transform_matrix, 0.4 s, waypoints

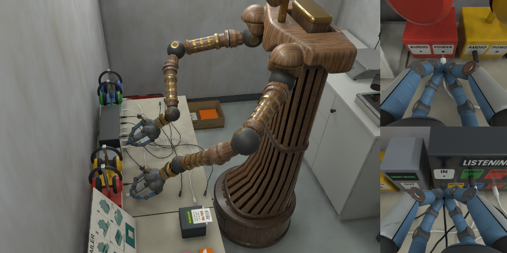R 822 91 114, 81 0 -59, -41 -71 -57, 5, tips 0 -12 179, 13 0 179, 1 13 179, -13 -1 179. L 825 412 55, 81 1 -59, 42 -70 57, 6, tips 0 12 179, 13 0 180, 1 -13 179, -13 1 179. Base. Camera 723 1539 1381, -12 -76 -63, -99 15 1
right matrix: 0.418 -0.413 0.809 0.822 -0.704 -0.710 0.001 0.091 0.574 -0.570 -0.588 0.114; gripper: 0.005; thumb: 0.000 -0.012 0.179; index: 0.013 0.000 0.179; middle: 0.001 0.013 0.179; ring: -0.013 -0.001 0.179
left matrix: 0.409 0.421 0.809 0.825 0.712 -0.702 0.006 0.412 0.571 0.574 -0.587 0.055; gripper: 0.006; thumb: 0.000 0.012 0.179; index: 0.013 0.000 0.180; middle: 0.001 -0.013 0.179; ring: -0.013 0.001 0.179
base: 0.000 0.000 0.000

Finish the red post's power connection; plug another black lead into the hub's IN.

right matrix: 0.418 -0.413 0.809 0.823 -0.704 -0.710 0.001 0.091 0.574 -0.570 -0.588 0.114; gripper: 0.000; index: 0.012 0.000 0.179; middle: -0.011 -0.004 0.169; ring: 0.006 0.010 0.167
left matrix: 0.409 0.422 0.809 0.825 0.712 -0.702 0.006 0.410 0.571 0.574 -0.587 0.055; gripper: 0.000; thumb: 0.000 0.011 0.179; index: 0.012 0.000 0.179; middle: -0.008 0.002 0.170; ring: 0.002 -0.009 0.170
